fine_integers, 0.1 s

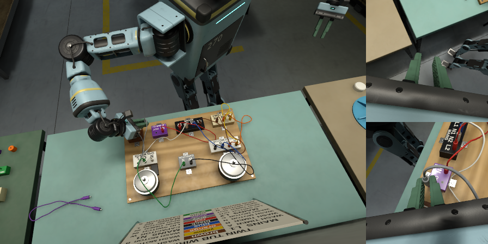R 88 -484 112, 6 75 -66, 100 -7 1, 12. L 378 343 230, 21 -53 -82, -93 -36 -1, 23. Base. Camera 546 -642 916, -37 30 -88, 70 71 -5
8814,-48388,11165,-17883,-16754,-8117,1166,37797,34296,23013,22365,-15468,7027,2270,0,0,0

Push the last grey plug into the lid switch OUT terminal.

9839,-47998,10854,-17802,-16718,-8253,28,37791,34292,23005,22364,-15467,7027,2270,-4,-4,0
